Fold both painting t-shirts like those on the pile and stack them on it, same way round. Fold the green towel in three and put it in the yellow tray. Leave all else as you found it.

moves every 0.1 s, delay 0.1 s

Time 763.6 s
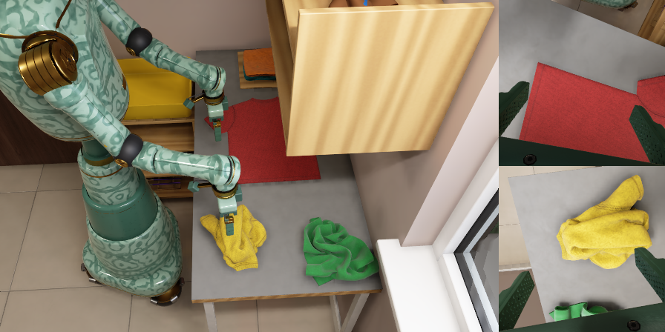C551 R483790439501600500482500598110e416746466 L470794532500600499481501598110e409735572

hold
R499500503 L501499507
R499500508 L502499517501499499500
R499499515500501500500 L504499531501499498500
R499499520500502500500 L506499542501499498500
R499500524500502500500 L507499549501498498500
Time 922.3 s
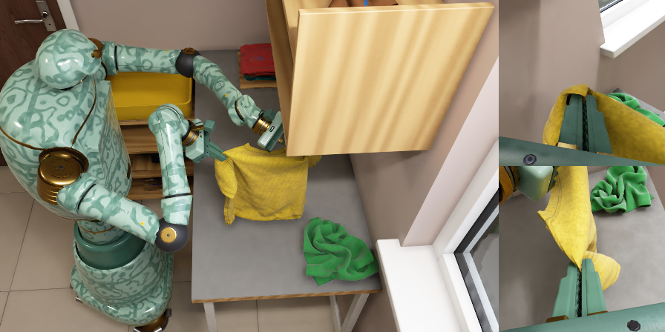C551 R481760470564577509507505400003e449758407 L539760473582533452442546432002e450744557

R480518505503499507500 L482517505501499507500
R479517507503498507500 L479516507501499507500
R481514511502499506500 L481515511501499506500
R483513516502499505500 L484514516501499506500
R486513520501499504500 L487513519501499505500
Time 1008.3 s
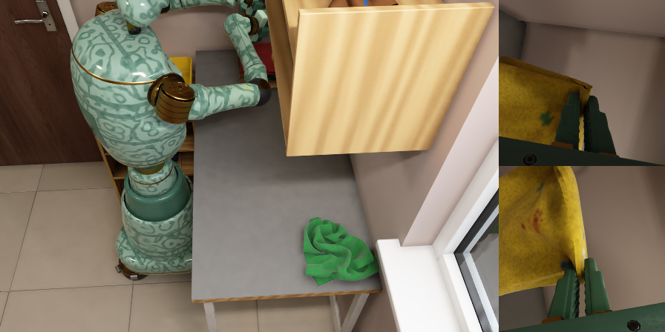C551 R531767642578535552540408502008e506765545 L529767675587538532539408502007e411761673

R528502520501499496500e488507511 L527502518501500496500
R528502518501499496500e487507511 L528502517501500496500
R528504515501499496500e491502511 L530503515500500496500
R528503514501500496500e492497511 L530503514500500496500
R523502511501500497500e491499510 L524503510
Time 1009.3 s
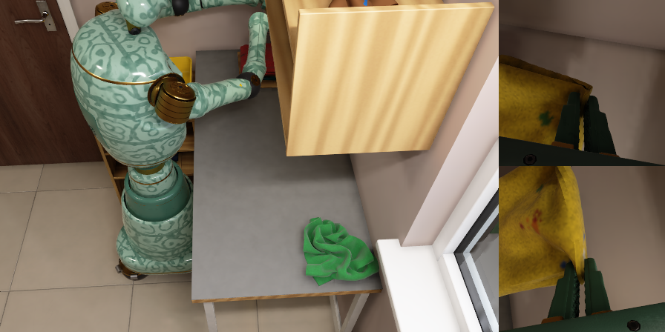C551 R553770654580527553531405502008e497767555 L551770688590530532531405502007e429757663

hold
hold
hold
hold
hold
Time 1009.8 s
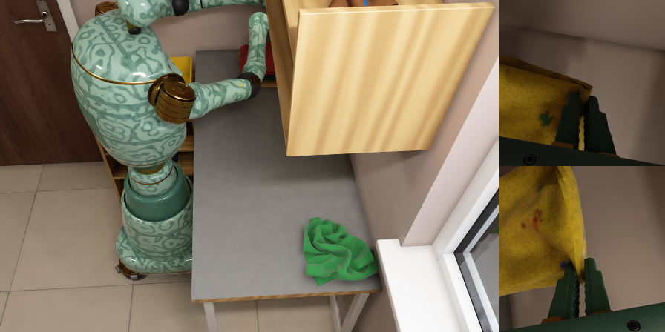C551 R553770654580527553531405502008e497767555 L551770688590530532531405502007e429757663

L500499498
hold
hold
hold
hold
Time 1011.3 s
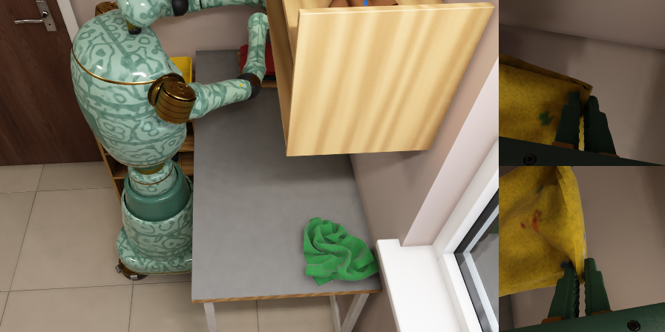C551 R551771654580528553531405502008e497767554 L550771687590530532531405502007e429758663

R481513499500500502500 L482513498500500502500
R481517498500500502500 L481518498500500503500
R482519498500500503500 L482519499500500503500
R481518499500500504500 L481518499500500504500
R479516499500500504500 L480517498500500504500
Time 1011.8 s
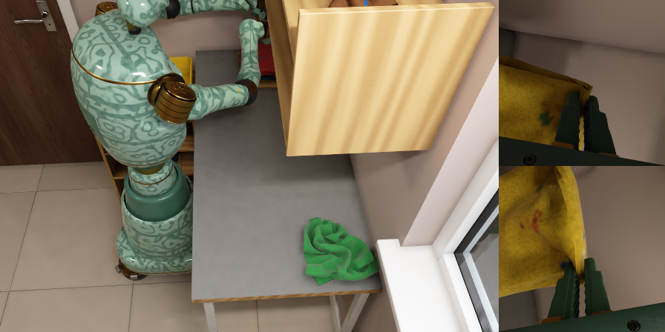C551 R542779653579532553536407502008e495773553 L540779687588534532536407502007e420764667

R478515498499501504500 L478515498500500504500
R478514498500500504500e495506500 L478515499499500504500
R478515499500500504500e496506499 L479515498499500505500
R478515498500500505500 L479515498500500505500
R478515498499500505500 L479515498500500505500
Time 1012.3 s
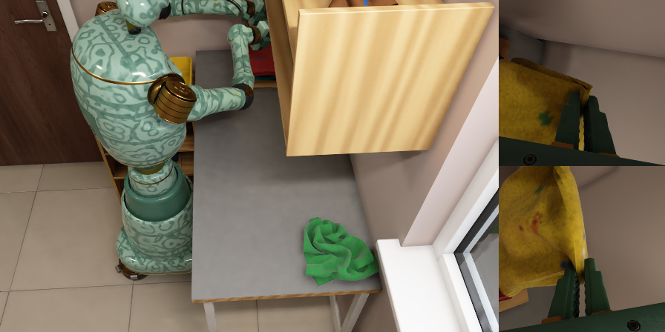C551 R530788653576538552543410502008e491777553 L529788686585542532543410502007e410767671

R478515499499500505500 L478515499499500505500
R478515499500500505500 L478515499499500505500
R479516498500500505500 L479516498500500505500
R480517498499500505500 L480517498500500505500
R480518498499500505500 L480518498500500505500
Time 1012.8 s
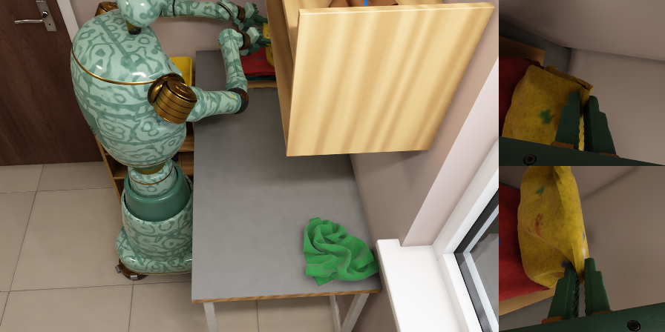C551 R519797652572545552552414502008e487782553 L517797686581549532551414502007e401769674

R480518499500500505500 L481519499499500505500
R481519499500500505500 L481520499499500505500
R482520498500500505500e492506499 L482520498500500505500
R482520498500500505500e493506499 L482519499500500505500
R482520498499500505500 L482520498499500505500
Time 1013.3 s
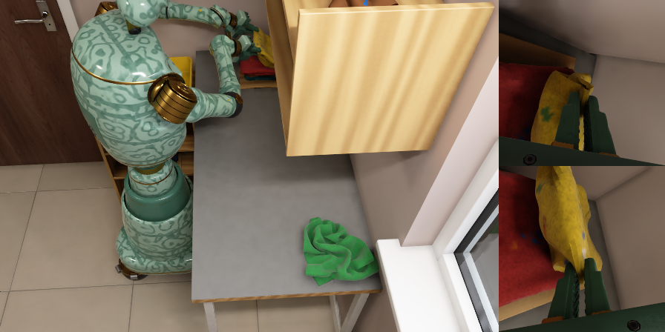C551 R509807652568552552559420503008e482787552 L507807685576557532559419503007e394770675

R482520499499500505500 L482520499500500506500
R483520499500500505500 L483521499500500506500
R483520498500500506500 L484520499500500505500
R486516498500500505500 L487516499499500504500
R491511499500500503500 L491511499499500503500
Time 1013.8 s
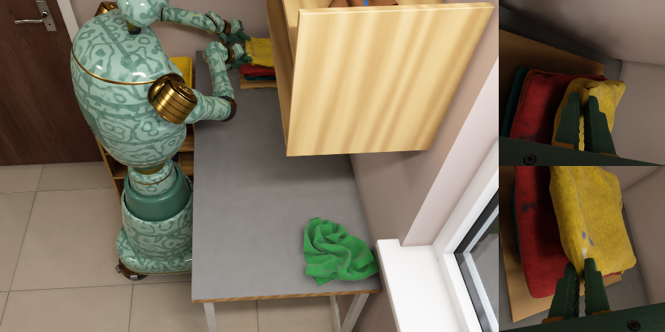C551 R500818651563559552567426503008e476791552 L498818685570564531566425503007e389772675

R495506500 L495506499500500502500
hold
hold
R500499499
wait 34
R500500500500500500515 L500500500500500500515
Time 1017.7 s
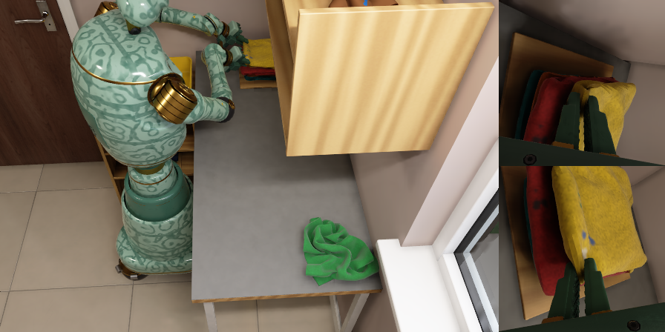C551 R498821651562560552568427503007e475792552 L496821685569565531568427503007e387772675

hold
hold
L499499499
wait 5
R499499499
hold
hold
hold
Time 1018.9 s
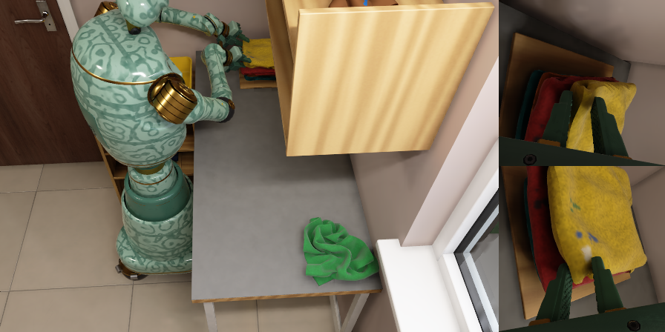C551 R498821651562560551568427503023e474792552 L496821685569566531568427503022e387772675

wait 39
R495499500 L495499499
R489498499 L489498499
R481496498 L481496499
R477493498e496499503 L477493498
R477488499 L478488499
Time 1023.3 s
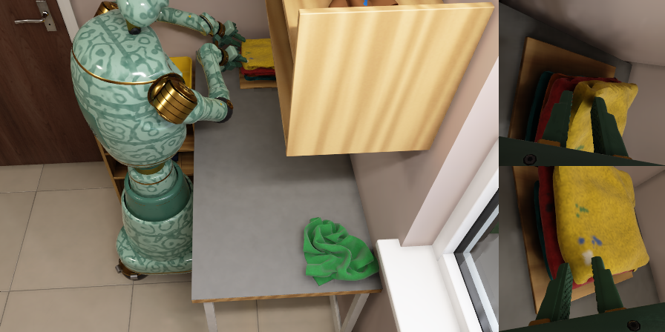C551 R492820651562560552568427503022e473793552 L490820684569566531568427504022e383771676

R481484499 L482484499
R488480498500500501500 L488480497500500501500
R496477496500500503500 L495477496500500502500
R500475494500500503500 L499475495500500503500
R500476494499500503500e512491502 L501475493500500503500
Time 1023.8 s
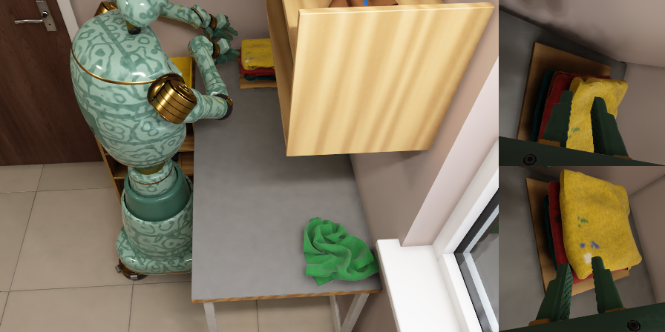C551 R485809650560561552570429503022e473791554 L484810683568567531569428503022e375765679

R500475494 L500475493500500503500
R500475493500500502500 L500475493499500503500
R502475492500501503500 L502475492
R503476492499501503500 L503475492499501502500
R504477492499501502500 L505476492499501503500
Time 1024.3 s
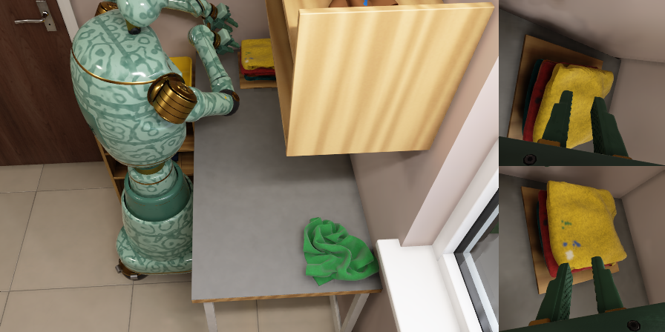C551 R486796646557564551573432503022e479786555 L484796679565570530572431504022e378760680

R506476492499501502500 L506476492499501503500e514488503
R508477492499501502500 L508477491499500503500
R509477491499501503500e516484501 L509477491499500502500
R511478491499501503500e517484500 L510478491499500502500
R511479491499500502500 L511479491500501502500
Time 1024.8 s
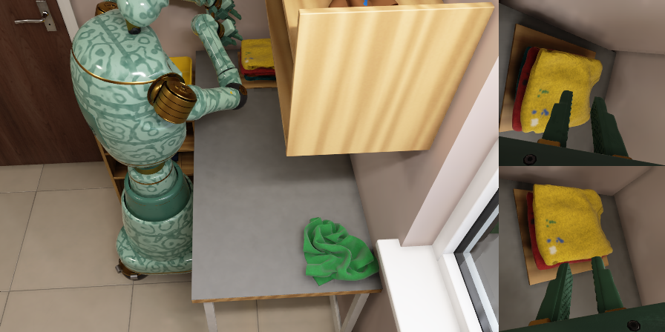C551 R490784642555567550576435503022e486780556 L488784675562573529576435504022e385755682

R511479491499500502500 L512479490500501503500
R512480491499501502500 L512480491499500502500
R510484492499501502500 L510483492499500502500
R507489494 L507488494
R504494497
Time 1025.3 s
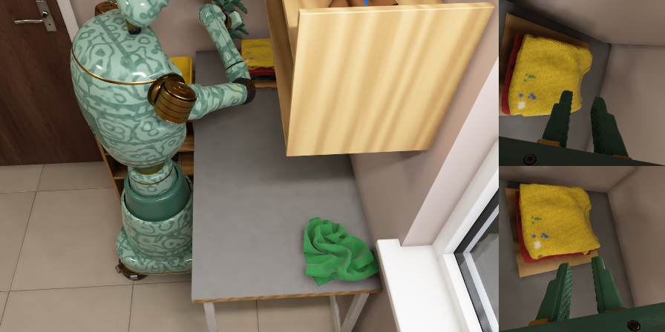C551 R495774637553570548579438504022e493773555 L494774670559576527579438504022e395750681

L501498499
hold
hold
hold
B499495494
B497488483
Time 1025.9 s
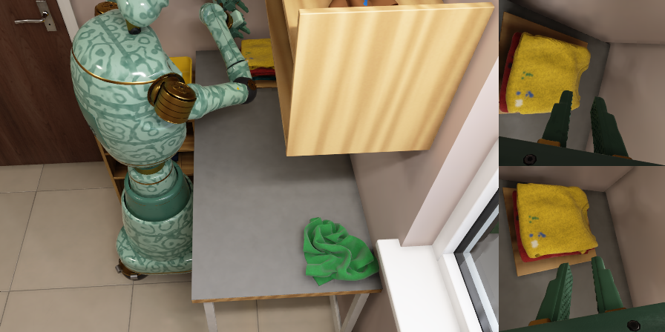C551 R496773637553570548579438504022e494772554 L495774670559576527579438504022e397749681

R501499497 B495479470
B492471458
B490463448
B488458439
B486453431
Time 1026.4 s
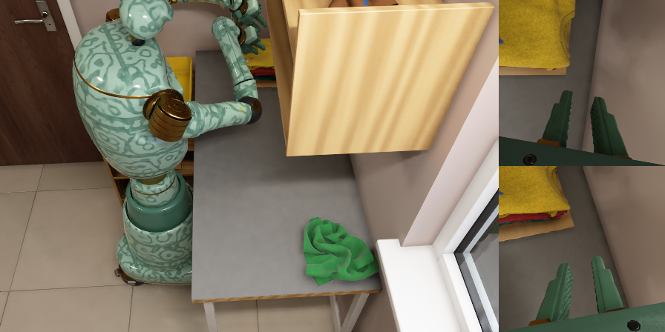C551 R512773607559570540578438492022e498772530 L516774640562576518578438492022e417749668

B485449427
B484447424
B484446422
B484447423
B485450428
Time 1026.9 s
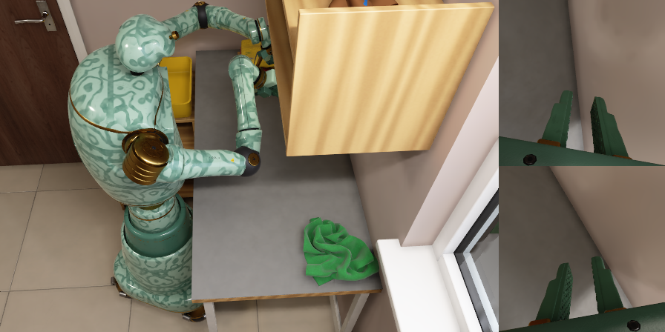C551 R531773545568570522573438471022e496772477 L543774576564576500573438471022e456749631

L498499501 B486453433
B488458441
B491466451
B493473462
B495482474
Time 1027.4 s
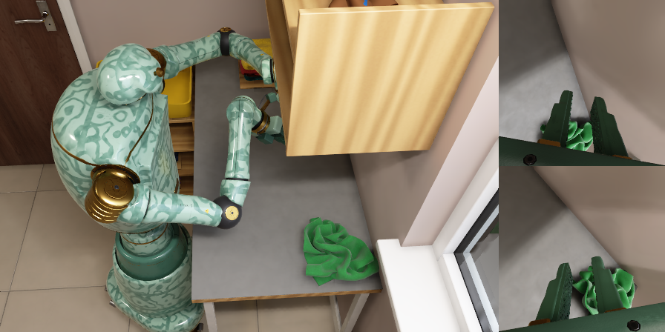C551 R532773494571570507565438455022e482772433 L551773521563576487565439455022e479749592

B497490486
hold
hold
hold
hold
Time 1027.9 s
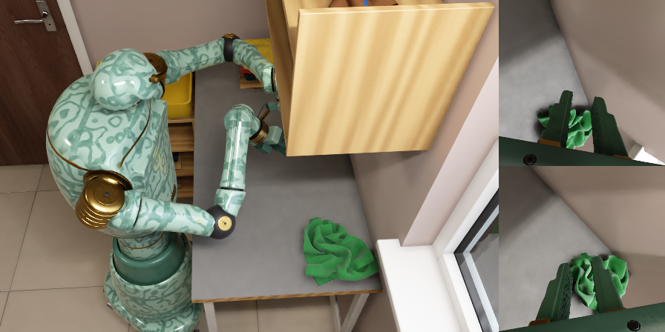C551 R532774486571570504563438453022e478772424 L551774513563576484563438453022e483749583

R499499497500500500533 L499499498500500500533
R501501491502503501500 L499501497501502500500
R504503482503506501500 L499503493502504499500
R507505470505508502500 L499505488503506499500
R508507462506511503500 L498506483504508499500
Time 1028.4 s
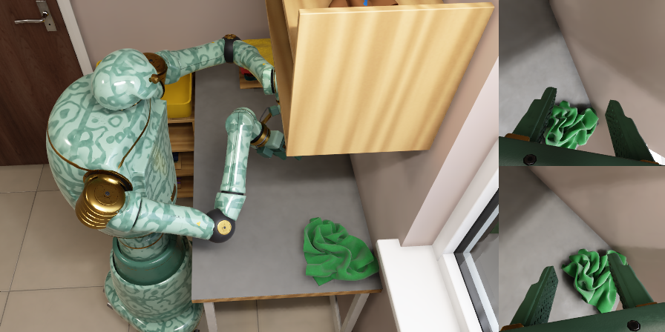C551 R533774481571571502561441448055e478773421 L551774511563576483561439450055e483750583

R509508460507512503500 L498508482505509499500
R509509461507512503500 L498509482505509498500
R509510463507513503500 L498510482505509498500
R509511464507513503500e493509481 L498510481505509499500
R509512464507513503500 L498511480505509499500
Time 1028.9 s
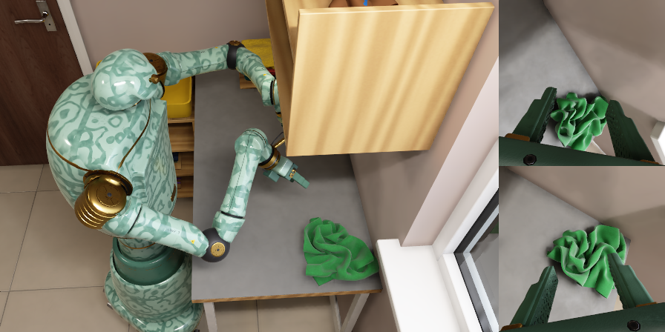C551 R538779460566575497550452428055e474779410 L550779502561576480550443435055e486752577

R508513466507512503500 L498512480504509498500
R508512469507512503500 L498512480504510498500
R508513470507512502500 L498513481505509498500
R508514471508511501500 L498514480507509498500
R508514473509510500500 L499514480510509497500
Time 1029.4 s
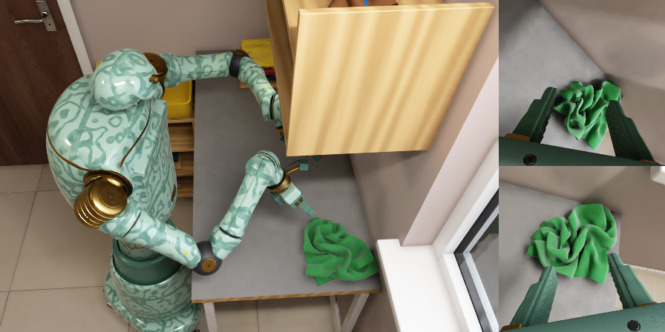C551 R542786443561579494535466413055e469785404 L550786491560577476536448422055e489756571

R508515475510509500500 L499515480511508496500
R509517477511509500500 L499517479511508495500
R508518478511509499500e483519513 L500518479511508495500
R508520478511510499500 L500519478511509495500
R508520479510510499500e486514515 L499519478510509496500
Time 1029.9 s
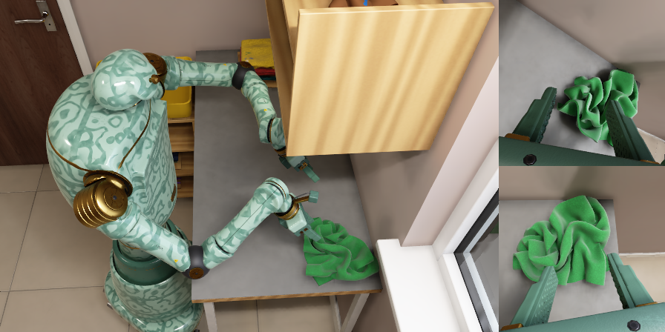C551 R547796429561579499519485403055e461794405 L550796479563576482519463409055e493759559

R508520481510509499500e488512520 L499520478510508496500
R506517486508507500500e491508518 L500517482509506496500
R504513491506505500500e494504510 L499512487506505497500
R502506496 L499506493
hold
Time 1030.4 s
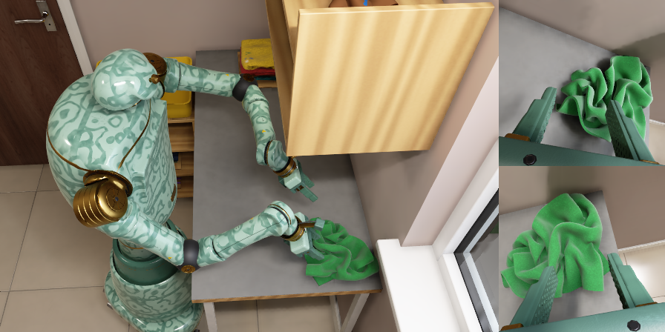C551 R551805421561579504506500400055e456799413 L549805470565574486505477403055e495763548

L499499500500500500500
hold
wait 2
R500499500
R500500499500501500473 L500500500499498501480
R500502498501501502500 L500502500498495502500
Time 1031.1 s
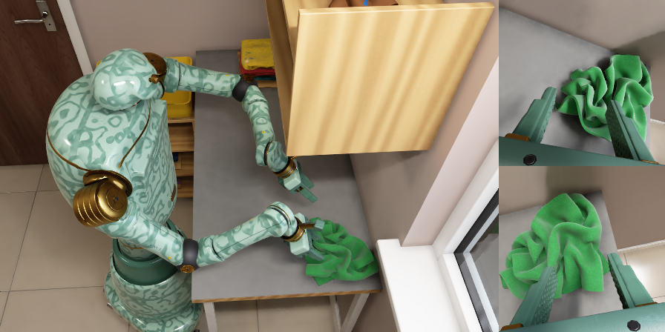C551 R551805421561579503506500400055e455799413 L549805470565574486505477403055e495763548

R501505496501502504500 L500504500496492504500
R502507494502503505500e505497503 L501506501494488505500
R502509494502503506500e505497506 L501507501492485506500
R501510495502503506500e506496506 L501508500492484507500
R501509495503503506500e505495504 L500508499492485507500
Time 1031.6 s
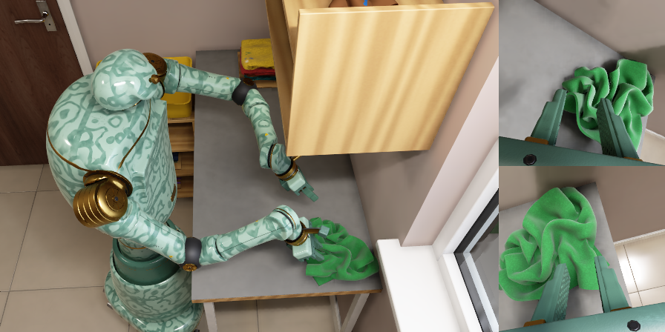C551 R551808419556583503502503400028e458798414 L550807470562578490524470408035e495765545

R501510495503503506500 L500507499492485506500
R501509496502503506500 L500507499492485506500
R501510496502503506500 L501508500492485507500
R501510495502503506500 L501509500493485507500
R501510496502503506500 L500508499493485507500
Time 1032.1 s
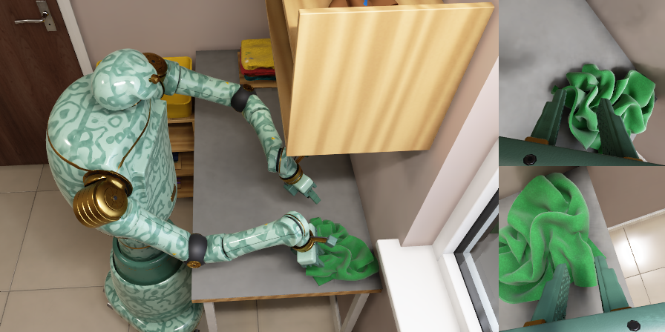C551 R552814416546589505495508400028e461795415 L550812469553585494553462424035e494767540

R501510496502503506500e507494505 L500508499493485506500
R501510497501503505500e506494508 L500508499493484505500
R501509497501503505500e506494505 L500508499494483505500
R501510497501503505500 L500508499495483505500
R501511497500503505500 L501509499495483505500
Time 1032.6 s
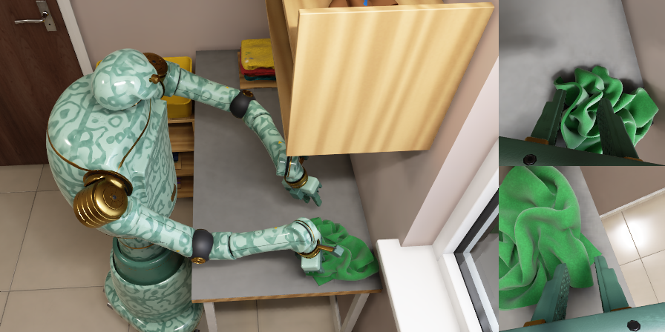C551 R553820414537593506489510401028e464792417 L551817469544590498577462449035e493769534

R501510497500503505500 L501508498494484504500
R500510498500503505500 L500509499494484504500
R500510498501503505500 L500509498495483505500
R500511498501503505500 L500509498495483505500
R501510497500503505500 L500509498495484505500
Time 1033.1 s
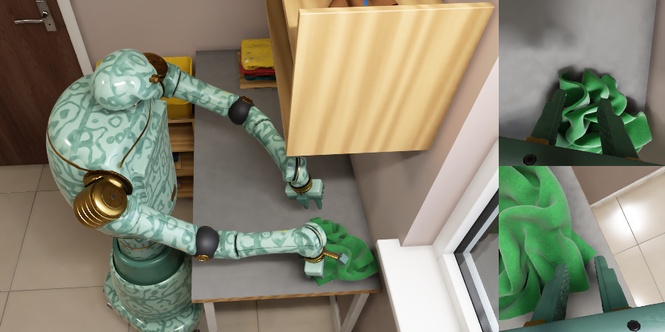C551 R554826413528596505482510402028e468788417 L551822468535594501592466479035e492770528

R500509498500503505500 L500508499495485504500
R500507499500503504500 L500506498496488503500
R500504500 L500504499498493502500
R500501500
hold
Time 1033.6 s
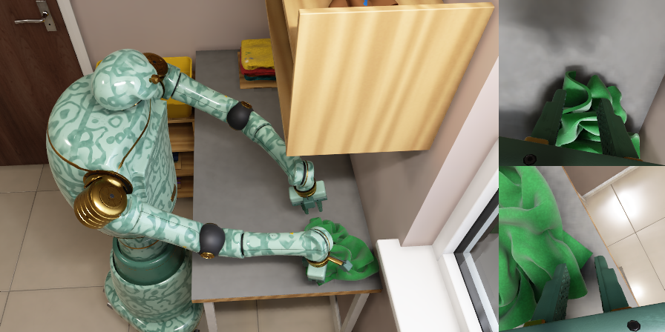C551 R554831412520598504477509403028e471784417 L552826467527596502596473504035e492771523

hold
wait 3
R499499499
hold
R499499499
hold
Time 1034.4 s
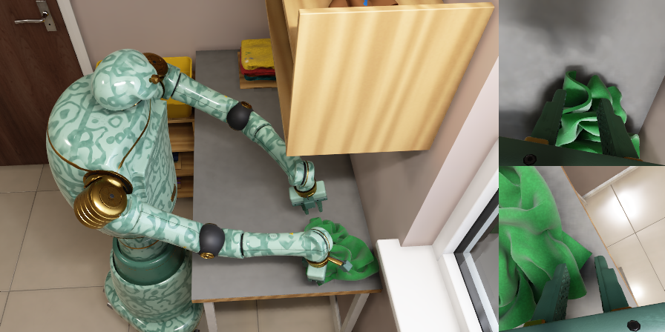C551 R554831412521598504477509403028e471784417 L552826467527596502596473504035e492770523

hold
R500502499 L499501500499500500491
R500505498500500501500 L498503499
R499509497 L497505499
R499511496499500500500 L496507499
R498513496498500501500 L497509499
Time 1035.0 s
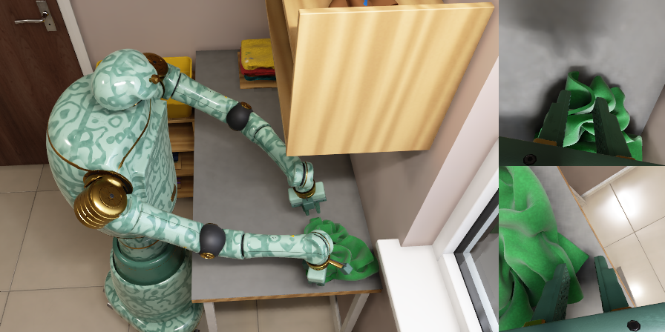C551 R554834411520598504477509403028e471784416 L551828467527596501596473505026e491771523

R499513497 L498510499
R500512498498500500500 L498511499
R499512498498500501500 L498512499
R499510499498501501500 L499513500
R500507500 L500513500
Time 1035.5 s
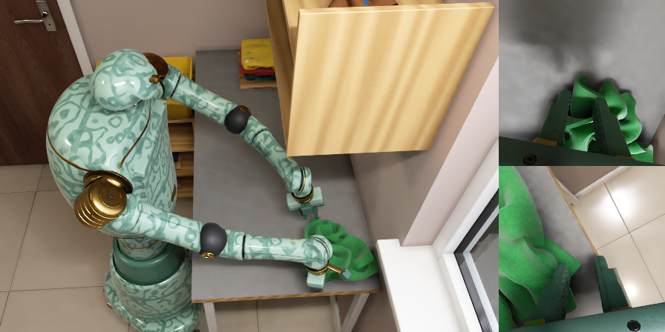C551 R554841409518598501476505403028e472783416 L550834466527596501596473505026e490774522

R501505504499500500500 L501513500
R501504508 L502512500
R501505508 L503513500
R500508505 L504513500
R500506502 L503510499
